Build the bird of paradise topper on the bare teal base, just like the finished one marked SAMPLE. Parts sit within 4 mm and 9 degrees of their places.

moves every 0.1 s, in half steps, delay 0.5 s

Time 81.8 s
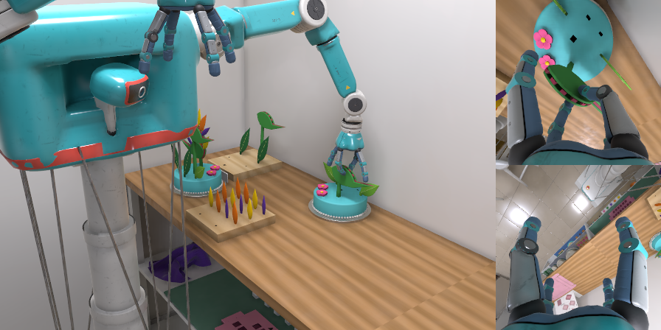C521 R478537442501600500583499556126t500427623i572500623m500572623r428500623e416516424 L576650604497600499584503555008t500509622i575500622m500487623r425500622e540535605

hold
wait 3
L499500502t500487492m500521487
Lt500499500m500501500
L498500499499500502500t500501500m500499500
L497500501t500503500m500498500
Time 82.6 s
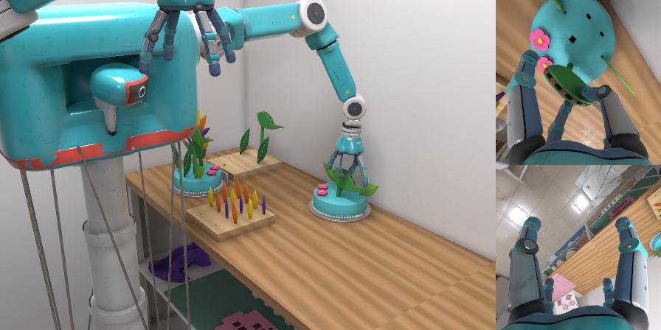C521 R478537442501600500583499556126t500427623i572500623m500572623r428500623e416516424 L576653604498600499584503555008t500509622i575500622m500487623r425500622e540538606

Lt500504499m500497499
L499494502t500507499i506500497m500495499r494500497
L500476500t500506500i512500494m500496500r488500494
L500458500i512500493m500498500r486500492
L500442500i511500493r486500491
L498434504i510500493r491500493
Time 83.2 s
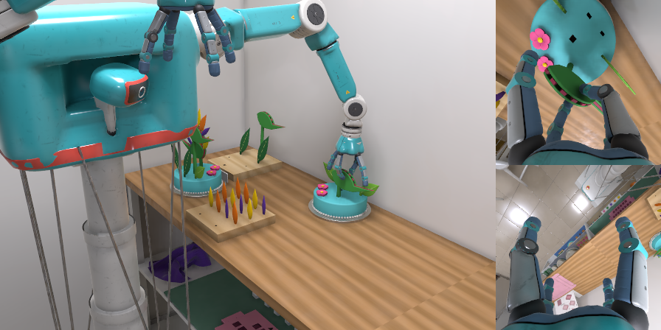C521 R478537442501600500583499556126t500427623i572500623m500572623r428500623e416516424 L576653604497600499584503555014t500512623i575500622m500484623r425500622e540539606

L485438524i508500494r493500494
L468450547i505500495r495500495
L458470564i503500497
L454488571498502499500r497500497
L461498561
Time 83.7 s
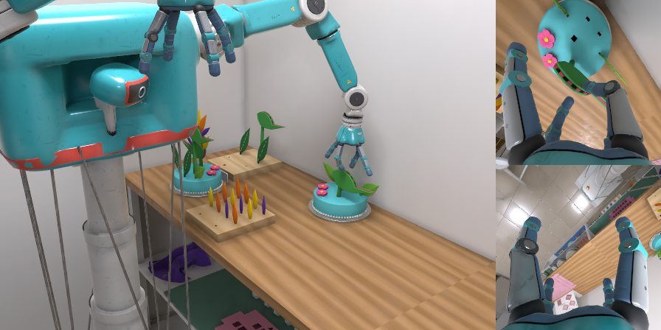C521 R478537442501600500583499556126t500427623i572500623m500572623r428500623e416516424 L576644604497600499584503555024t500518623i589500614m500481623r410500614e540531605

L471498544
L483498523500500500500
hold
hold
hold
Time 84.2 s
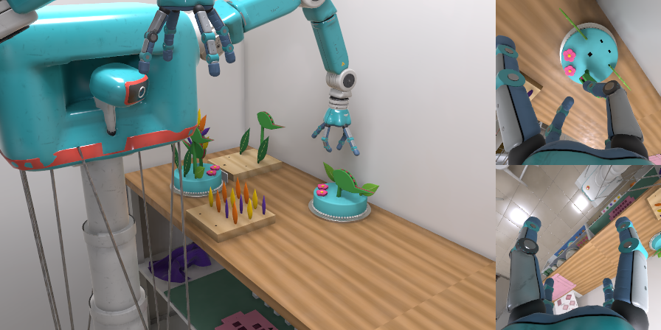C521 R478537442501600500583499556126t500427623i572500623m500572623r428500623e416516424 L567635619497600499584503554024t500518623i596500609m500481623r407500611e539519601

B499500500
B492500500
B479500500
B465500500
B454500500
B446500499
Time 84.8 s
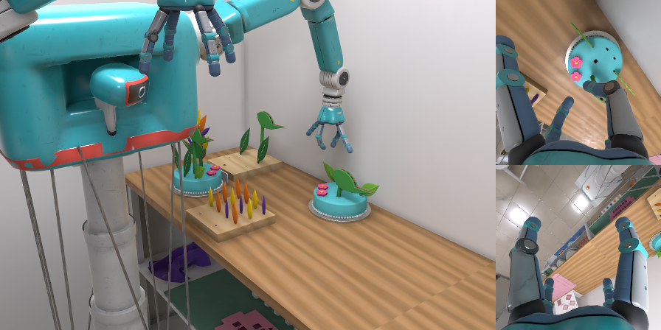C521 R478537442501600500583499556126t500427623i572500623m500572623r428500623e416516424 L564635623497600499584503554024t500518623i596500608m500481623r407500611e539519601

B443500499
B444500499
B449500499
B458500499
B472500499
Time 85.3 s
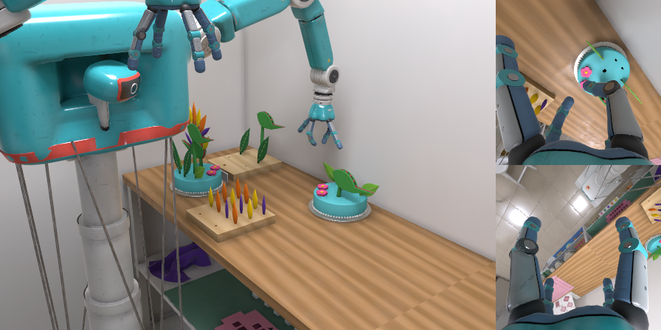C521 R471537453500600500583499556126t500427623i572500623m500572623r428500623e408516436 L556635634497600499584503554024t500518623i596500608m500481623r407500611e531519613

B486500499
hold
hold
hold
hold
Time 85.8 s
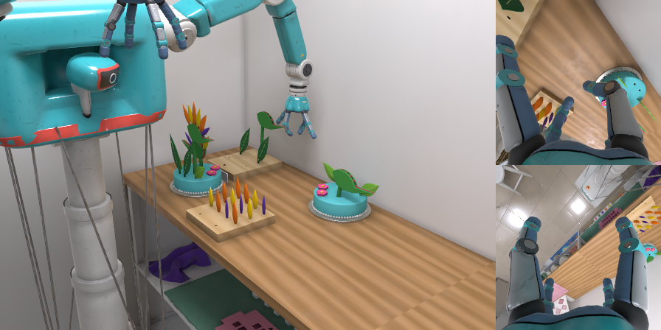C521 R454537477501600500583499556126t500427623i572500623m500572623r428500623e392516459 L540635658497600498584503554024t500518623i596500608m500481623r407500611e515519636

hold
hold
hold
hold
hold
